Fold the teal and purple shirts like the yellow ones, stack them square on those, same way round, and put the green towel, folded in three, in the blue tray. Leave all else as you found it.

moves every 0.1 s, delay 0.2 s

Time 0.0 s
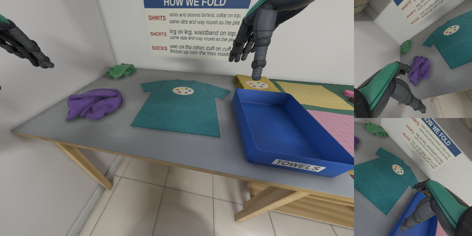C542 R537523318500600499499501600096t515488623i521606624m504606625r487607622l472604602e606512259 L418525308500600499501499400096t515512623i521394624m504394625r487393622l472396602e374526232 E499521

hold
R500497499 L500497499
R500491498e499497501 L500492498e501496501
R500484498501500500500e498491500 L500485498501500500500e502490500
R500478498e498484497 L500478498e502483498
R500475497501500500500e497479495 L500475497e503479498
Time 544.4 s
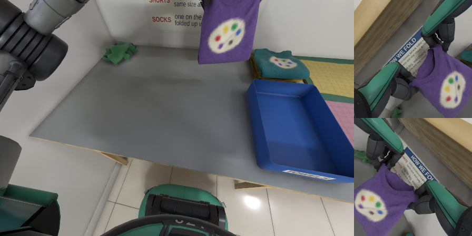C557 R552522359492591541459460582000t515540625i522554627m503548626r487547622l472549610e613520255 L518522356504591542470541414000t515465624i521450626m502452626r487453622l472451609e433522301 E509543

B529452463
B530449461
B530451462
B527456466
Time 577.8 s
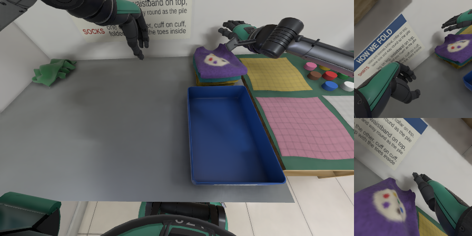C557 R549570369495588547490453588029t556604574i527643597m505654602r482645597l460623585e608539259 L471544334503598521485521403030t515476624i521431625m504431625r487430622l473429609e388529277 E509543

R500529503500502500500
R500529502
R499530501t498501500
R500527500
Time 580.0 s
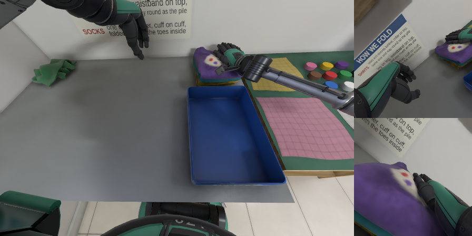C557 R548584371496588547492453588030t555603575i527643597m505654602r482645597l460623585e605545260 L471544334503598521485521403030t515476624i521431625m504431625r487430622l473429609e388529277 E509543

R469497498500498500500e488499512
R460499498500498500500e484501516
R463500498500498500500e484503515
R473506498e487506510
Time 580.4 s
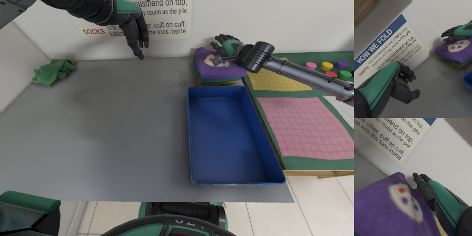C557 R539579370495588547491453588029t555604575i526643597m505654602r482645597l460623585e601544264 L471544334503598521485521403030t515476624i521431625m504431625r487430622l473429609e388529277 E509543

R485517499
R493530499
R497533499
R498525500
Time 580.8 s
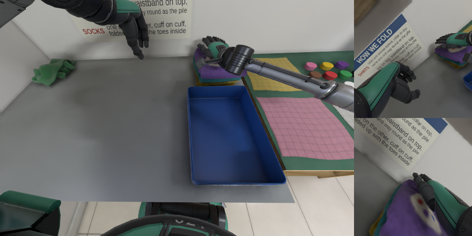C557 R530584370494588546489453588029t555604575i526643597m505654602r482645597l460623585e597548267 L471544334503598521485521403030t515476624i521431625m504431625r487430622l473429609e388529277 E509543

R498513500
hold
R500500500
hold
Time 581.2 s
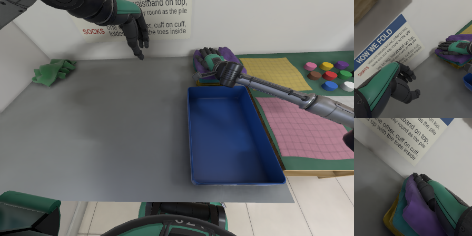C557 R529592370494588546489453588029t555604575i526643597m505654602r482645597l460623585e596552266 L471544334503598521485521403030t515476624i521431625m504431625r487430622l473429609e388529277 E509543

hold
Rt500501499
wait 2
Rt501500500
R500499500
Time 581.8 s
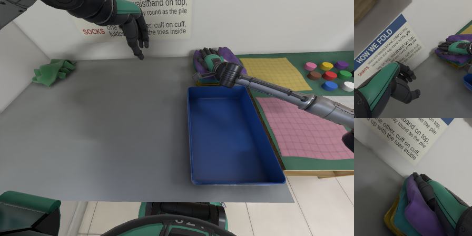C557 R529592370494588546489453588029t556604574i526643596m505654602r482645597l460623585e596552266 L471544334503598521485521403030t515476624i521431625m504431625r487430622l473429609e388529277 E509543

R500492499t500500501
R501482499t497501501e504489501
R502468498t498501500e507482501
R503458497500499500500t501499500e509478500
R507454492499497499500t498500500e514476496
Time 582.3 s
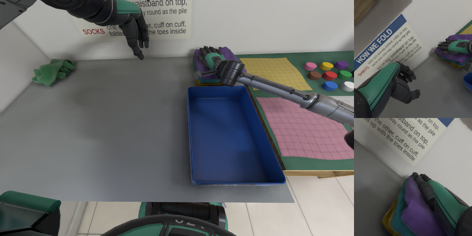C557 R529588370494588547489453588029t556604574i526643597m505653602r482645597l460623585e597548266 L471544334503598521485521403030t515476624i521431625m504431625r487430622l473429609e388529277 E509543

R511455487498496499500t500499500e518475491
R516457481498495500500e522476485
R517458478498494500500t501500500e523477481
R516465479498495500500t500501500e520481481
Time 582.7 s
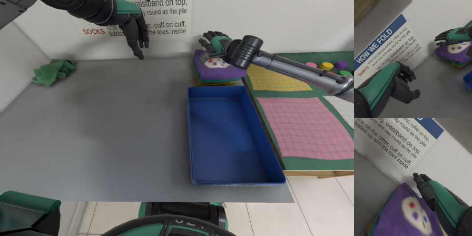C557 R532570366493589545486454588029t554604574i526643597m505653602r482645597l460623585e604539263 L471544334503598521485521403030t515476624i521431625m504431625r487430622l473429609e388529277 E509543

R512473484499496500500
R507484491499498500500t500501500
hold
Rt501500500
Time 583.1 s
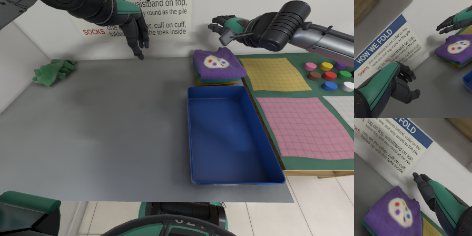C557 R538557359490589544480455587029t555604574i526643597m505653602r482645597l460623585e610533257 L471544334503598521485521403030t515476624i521431625m504431625r487430622l473429609e388529277 E509543

Rt499500500
hold
R500502501
R500507503500501500500
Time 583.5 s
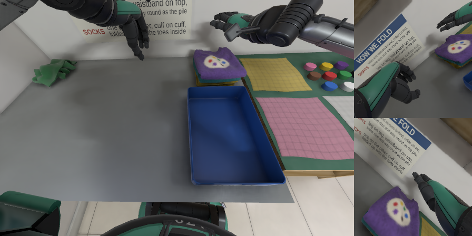C557 R538557358490590543480456588029t556604574i526643597m505653602r482645597l460623585e610533257 L471544334503598521485521403030t515476624i521431625m504431625r487430622l473429609e388529277 E509543

R500514505501502500500
R500521508501504500500
R500526511501505500500
R500528512501505500500
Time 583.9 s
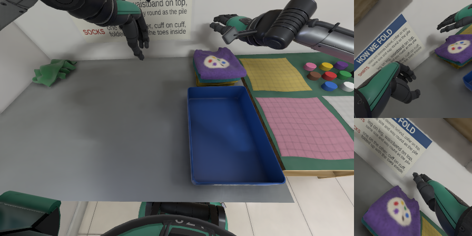C557 R538561360491590544481456588029t555604574i526643597m505653602r482645597l460623585e609536258 L471544334503598521485521403030t515476624i521431625m504431625r487430622l473429609e388529277 E509543

R499528511502505500500e492513507
R500527510502505500500
R500528508501505500500
R500528507501505500500
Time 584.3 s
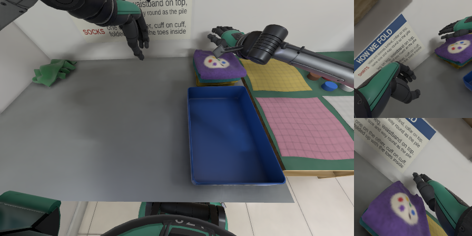C557 R538572364494589546488454588029t556604574i526643597m505653602r482645597l460623585e605541261 L471544334503598521485521403030t515476624i521431625m504431625r487430622l473429609e388529277 E509543

R499529505501504500500
R499529504501503500500
R499528505500502500500e492512503
R500524510500502500500e490509505
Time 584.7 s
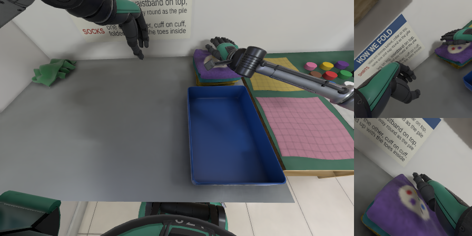C557 R538583367497588547493453588029t556604574i526643597m505653602r482645597l460623585e602548262 L471544334503598521485521403030t515476624i521431625m504431625r487430622l473429609e388529277 E509543

R499517514e489506507
R499508515
R499502513
Rt500500501
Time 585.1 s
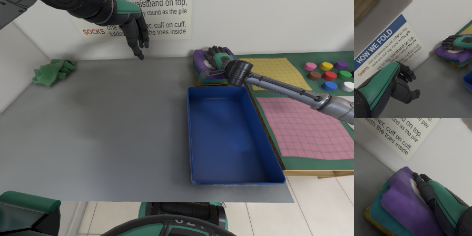C557 R538592371498588547495453588029t556604574i526643597m505653602r482645597l460623585e598551265 L471544334503598521485521403030t515476624i521431625m504431625r487430622l473429609e388529277 E509543

hold
hold
hold
hold
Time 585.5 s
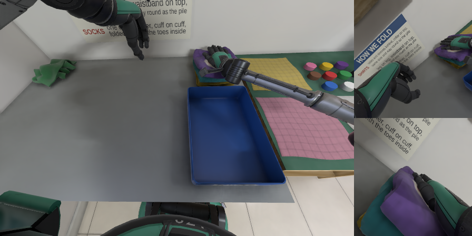C557 R538592374498588547495453588029t556604575i526643597m505653602r482645597l460623585e597550266 L471544334503598521485521403030t515476624i521431625m504431625r487430622l473429609e388529277 E509543

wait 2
R500492500t501500500
R500483501
R500471501
R500464500500499500500
R500462495499497500500t498501500e509479499
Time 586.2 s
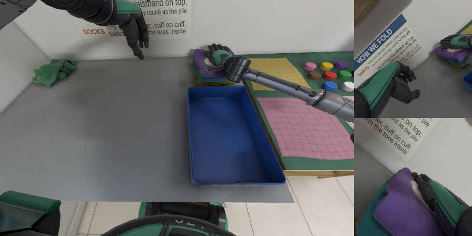C557 R538588374498588547495453588030t557603575i526643597m505653602r482645597l460623585e598548266 L471544334503598521485521403030t515476624i521431625m504431625r487430622l473429609e388529277 E509543

R500463490499495500500e512478496
R501465482499493500500e516479491
R501466477499493500500t501500500
R501467473498493500500
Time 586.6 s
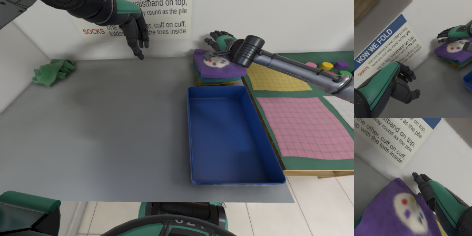C557 R538573372496589546491454588029t556604575i526643597m505653602r482645597l460623585e602540264 L471544334503598521485521403030t515476624i521431625m504431625r487430622l473429609e388529277 E509543

R501468473498493500500
R501474477498494500500t499500500
R500481484499495500500t498501500
R500490492
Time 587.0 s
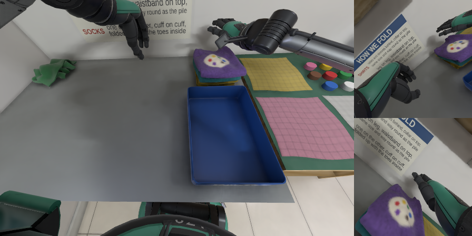C557 R538560361492589544482455588030t558603574i526643597m505653602r482645597l460623585e609534258 L471544334503598521485521403030t515476624i521431625m504431625r487430622l473429609e388529277 E509543

R500496497t499500500
hold
hold
Rt500501500
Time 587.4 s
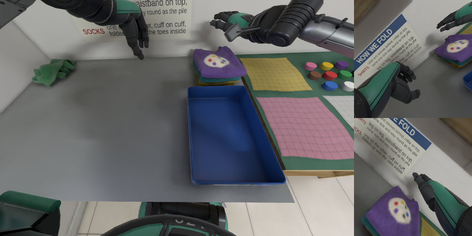C557 R538557358490590543479456587029t555604575i526643597m505653602r482645597l460623585e610533257 L471544334503598521485521403030t515476624i521431625m504431625r487430622l473429609e388529277 E509543

R501503501500501500500
R502508502
R504515503500502500500
R506521505501504500500t501500500
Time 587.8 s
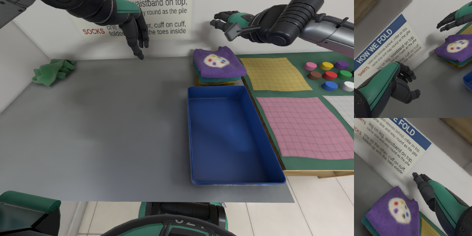C557 R538557359490590543480456587029t556604574i526643597m505653602r482645597l460623585e610534257 L471544334503598521485521403030t515476624i521431625m504431625r487430622l473429609e388529277 E509543

R508525506501505500500t501500500e499509500
R508526507501505500500
R508525507501505500500t501500500
R507527506501505500500
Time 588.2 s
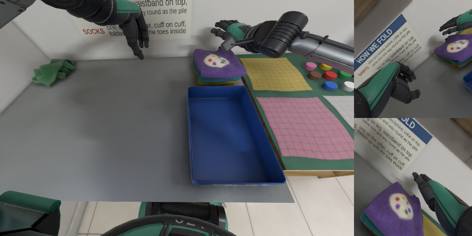C557 R541566360493589544485455588029t557604574i526643597m505653602r482645597l460623585e609537257 L471544334503598521485521403030t515476624i521431625m504431625r487430622l473429609e388529277 E509543

R506527505502505500500t499500500
R504527504502504500500t497501500
R502527503501503500500t496501500
R502527503500503500500t496501500e495511502
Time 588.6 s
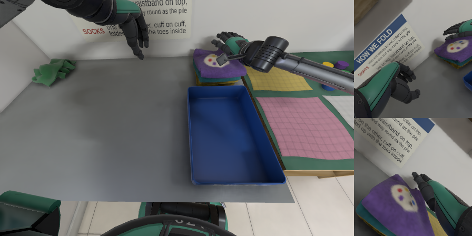C557 R544577363496588546491453588030t558603574i526643597m505653602r482645597l460623585e608543257 L471544334503598521485521403030t515476624i521431625m504431625r487430622l473429609e388529277 E509543

R501528503500503500500t501500500e494510502
R501528504
R499523509500502500500
R497514517
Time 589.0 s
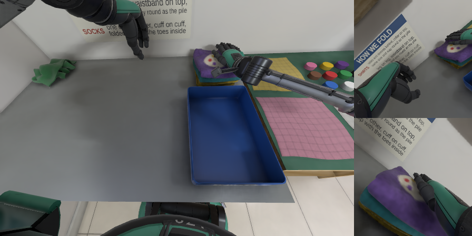C557 R545588364497588547494453588029t555604574i526643597m505653602r482645597l460623585e606548258 L471544334503598521485521403030t515476624i521431625m504431625r487430622l473429609e388529277 E509543

R496504521
R496501518
R497499512
hold
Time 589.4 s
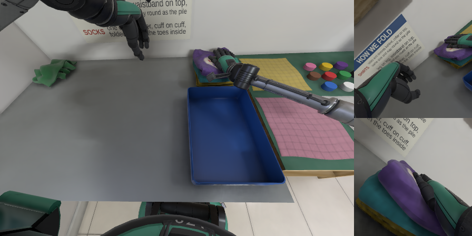C557 R544593371498588547495453588029t556604574i526643597m505653602r482645597l460623585e601551262 L471544334503598521485521403030t515476624i521431625m504431625r487430622l473429609e388529277 E509543

Rt500499501
hold
Rt499499501
hold
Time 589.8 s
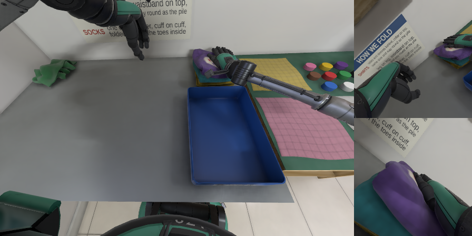C557 R543593373498588547495453588029t556604574i526643597m505653602r482645597l460623585e600551263 L471544334503598521485521403030t515476624i521431625m504431625r487430622l473429609e388529277 E509543

hold
R500492500t501500500
R499483500t500501500
R499470501t501501500e504484503
